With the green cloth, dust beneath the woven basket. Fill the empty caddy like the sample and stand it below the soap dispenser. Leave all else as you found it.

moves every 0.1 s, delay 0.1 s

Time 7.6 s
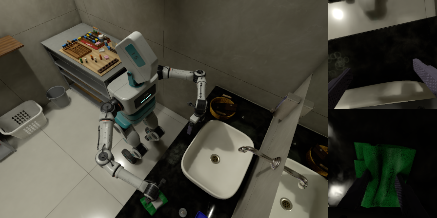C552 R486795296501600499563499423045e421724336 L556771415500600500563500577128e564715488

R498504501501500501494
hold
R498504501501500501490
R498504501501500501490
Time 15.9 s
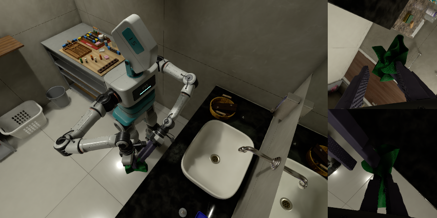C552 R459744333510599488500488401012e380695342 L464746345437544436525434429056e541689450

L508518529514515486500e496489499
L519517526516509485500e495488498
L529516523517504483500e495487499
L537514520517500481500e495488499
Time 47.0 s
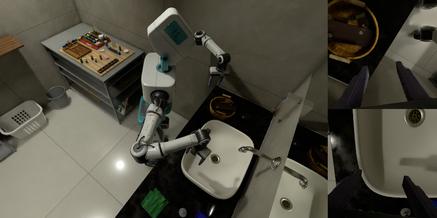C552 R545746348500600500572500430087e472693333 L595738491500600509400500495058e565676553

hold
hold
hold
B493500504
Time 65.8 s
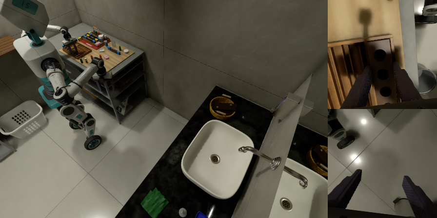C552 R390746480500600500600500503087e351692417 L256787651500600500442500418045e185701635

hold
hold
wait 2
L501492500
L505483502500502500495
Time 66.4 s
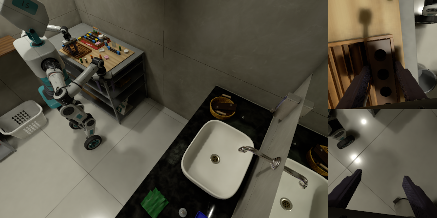C552 R390746480500600500600500503087e351692417 L256786651500600500442500418053e185701635

L519478509500508500500
Re499500500 L536479516500513500489e533494518
L548487521500517500500
L553494524500520500493
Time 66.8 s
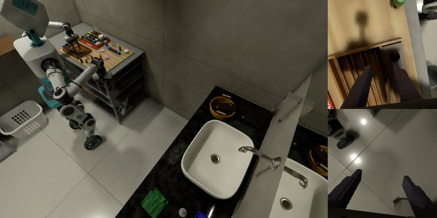C552 R390746480500600500600500503087e351692417 L267778656500600500431500427042e192699639

L555499524500521500500
L555500525501521500495
L556501525501520499500
L555502525501520499495
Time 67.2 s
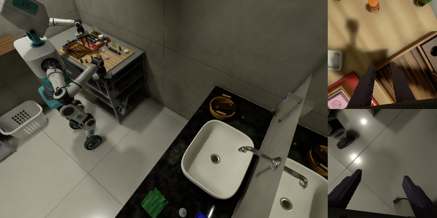C552 R390746480500600500600500503087e351692417 L291777666499600499412499453031e217699646

L552507524501520500500
L546513521501517500500
L528517513501510499500
L509519506501504499500
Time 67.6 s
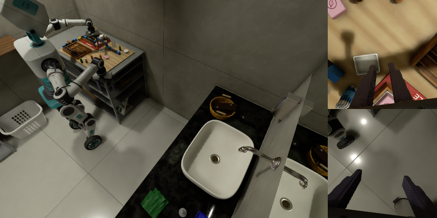C552 R390746480500600500600500503087e351692417 L313780675499600499403499478026e244702644

L500512503
hold
hold
L500507499500498500500
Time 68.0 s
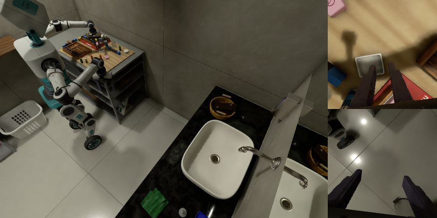C552 R390746480500600500600500503087e351692417 L313784676500600500402500479026e247705643

L500515499500497500500
L501518499
L500516499501499500500
L500509500
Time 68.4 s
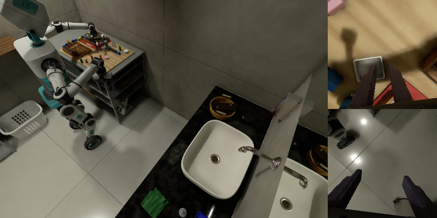C552 R390746480500600500600500503087e351692417 L314790676500600500403500477026e248707643

hold
hold
L500500500500500500474
hold
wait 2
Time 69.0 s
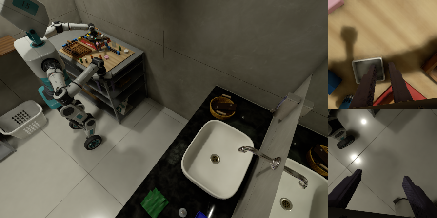C552 R390746480500600500600500503087e351692417 L314792676500600501403500476026e248708643

hold
hold
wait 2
L500493500500500500506
L498484500e494488502
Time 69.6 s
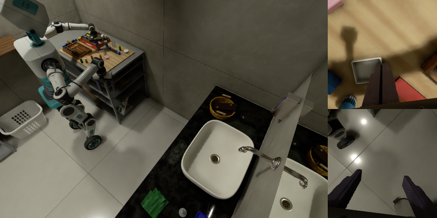C552 R390746480500600500600500503087e351692417 L314792676500600500403500476002e248708643

L487473503500497500500
L474467506499493500500
L459475509499489500500
L449488512499487500500
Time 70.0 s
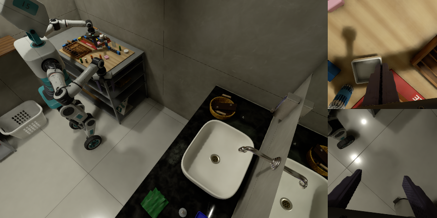C552 R390746480500600500600500503087e351692417 L308781677500600501404500471002e241702645

L444497513499486500500
L444499513500485500500
L444500513500485500500
L444500513500486501500
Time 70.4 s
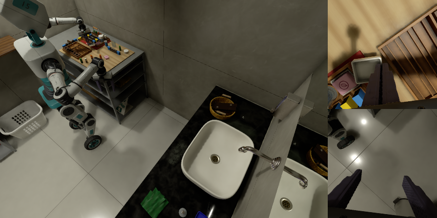C552 R390746480500600500600500503087e351692417 L284778683500600500412501452002e219700646

L445500513499486501500
L445500512499486500500
L444500513500485500500
L445502513500486500500
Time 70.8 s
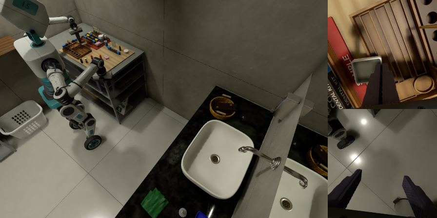C552 R390746480500600500600500503087e351692417 L260778689500600499425500434002e201700643

L449507512500487501500
L456513510500488501500
L473516506
L491516502500498500500
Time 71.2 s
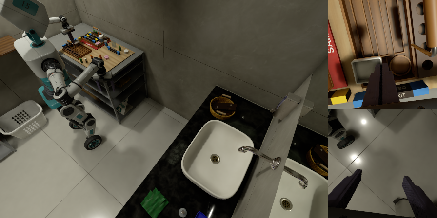C552 R390746480500600500600500503087e351692417 L237781694500600499440500420002e190701637

L499510501
hold
hold
hold
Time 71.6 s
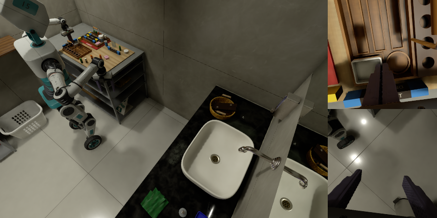C552 R390746480500600500600500502087e351692417 L235786694500600499442500419002e189702637

L499503499
L499506499499500501500
L499509499
L500509500
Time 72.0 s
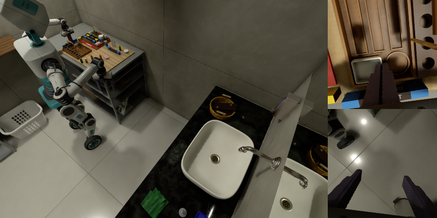C552 R390746480500600500600500503087e351692417 L235787694499600499442498419002e190702638

L500507500
L500505500
hold
hold
L500500500
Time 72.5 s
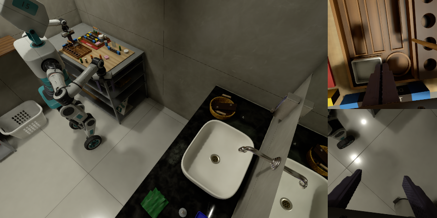C552 R390746480500600500600500503087e351692417 L235789694499600499442498419002e190703638

L500495500e499495501
L500490500
L500488500
L500493500
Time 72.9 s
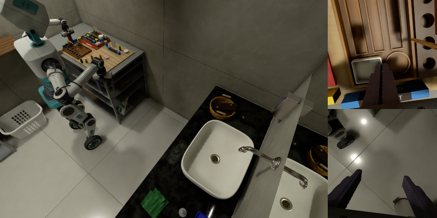C552 R390746480500600500600500503087e351693417 L235787694499600499442498419002e190701638

hold
hold
hold
L500504500500499500500
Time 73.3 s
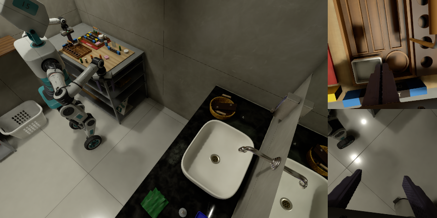C552 R390746480500600500600500503087e351693417 L235785694499600499442498419002e190701638

L500508501500499501500
L500510500
L500510500
L500507500
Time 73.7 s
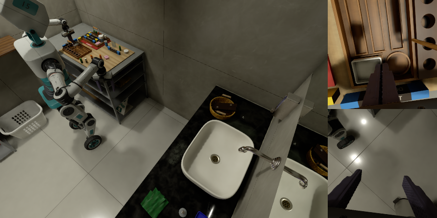C552 R390746480500600500600500503087e351692417 L235789694498600498442497418002e191702638

L500504500
hold
hold
hold
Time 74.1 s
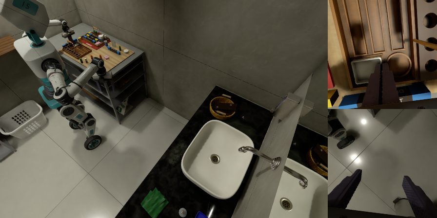C552 R390746480500600500600500503087e351692417 L235790694498600499442498418002e191702638

L500501500499500500511
hold
hold
hold
hold
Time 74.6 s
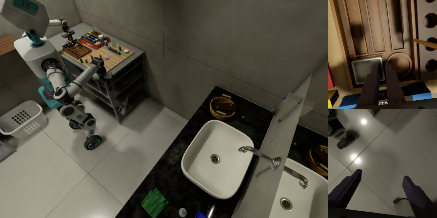C552 R390746480500600500600500503087e351692417 L235790694499600498442498418013e192702638

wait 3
L500492500
L499482501500498500503
L497468503500490499500
L495460504499481498508
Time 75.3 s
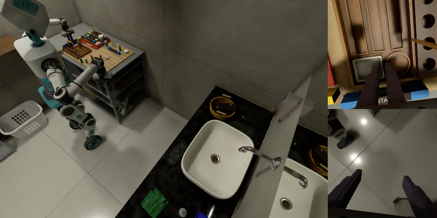C552 R390746480500600500600500503087e351692417 L234786694499600498443497418013e191701638

L493467506499472497500
L490480508499466496513
L489490509500463496500
L490494509501463496505
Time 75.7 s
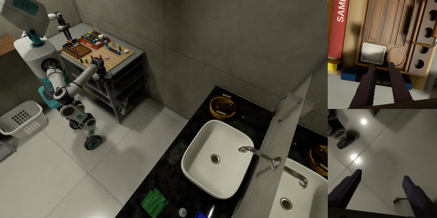C552 R390746480500600500600500503087e351692417 L231773697504600497480498402026e187699636

L489498509501463496500
L489500510501462496505
L489502510502462497500
L489503510503463497504
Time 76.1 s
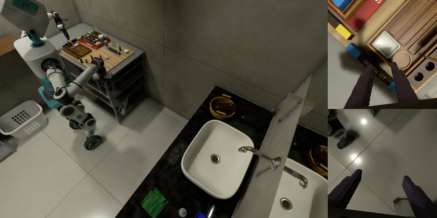C552 R390746480500600500600500503087e351692417 L226771701510599503536499407036e183700634

L489506510503465497500
L489510509503468498500
L493515506502480499500
L498517502501492499500
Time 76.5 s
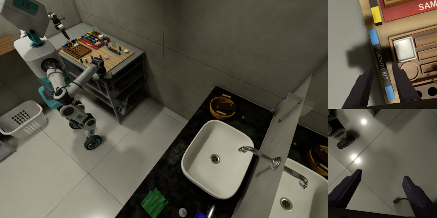C552 R390746480500600500600500503087e351692417 L222774705510599513579500438040e179700631

L500511500
hold
L500500500
hold
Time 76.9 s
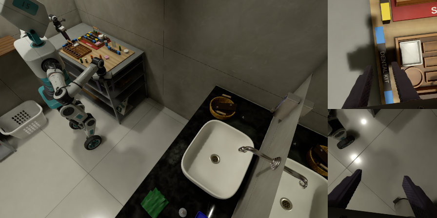C552 R390746480500600500600500503087e351692417 L221779706510598514583500444040e179701631

hold
L501504499
L502510498
L502517498500500501500
L502521499
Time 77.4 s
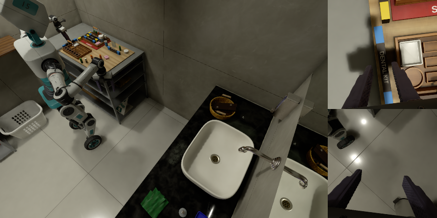C552 R390746480500600500600500503087e351692417 L221781706510598514583500444040e179701631

L500518499
L499512499
L500506500
hold
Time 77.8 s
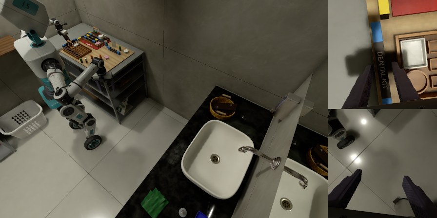C552 R390746480500600500600500503087e351692417 L222788705509599514583500444040e181702632

hold
L500500500500500500477
hold
hold
hold
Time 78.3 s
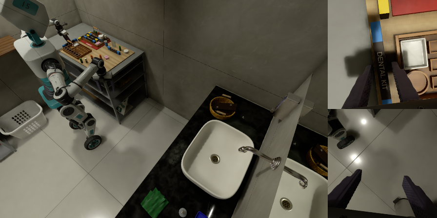C552 R390746480500600500600500503087e351692417 L222789705509599514583500444038e181702632

hold
hold
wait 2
L500491500
L502480499500502500497
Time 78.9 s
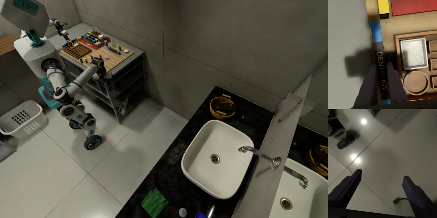C552 R390746480500600500600500503087e351692417 L222789705509599514583500444018e181702632

L511469495501510499496
L521463490501520499508
L530471486501529499500
L536484484500535499500
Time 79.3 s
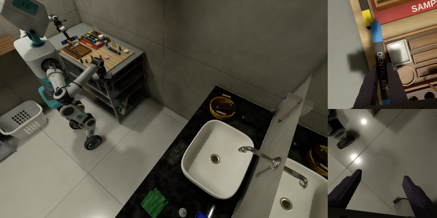C552 R390746480500600500600500503087e351692417 L228775702513598514569501427018e179700631

L538494483500537498500
Re499500500 L538499482500537498500e512496508
L537500481500537498500
L538499481500537497500
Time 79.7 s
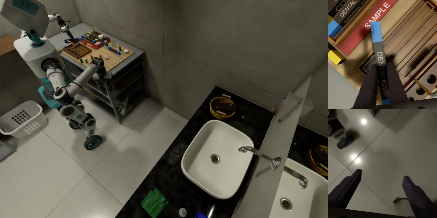C552 R390746480500600500600500503087e351693417 L245772694521598504519500402018e182700633

L537502481500537497500
L535503481500536498500
L534506482499535498500
L531510484499532498500e527501513
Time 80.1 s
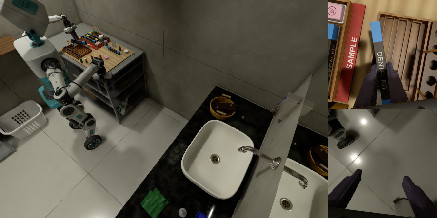C552 R390746480500600500600500503087e351692417 L261773686523597492464500407018e191700638

L519515490499520499500e519501508
L508516496500508499500
L501511499
hold
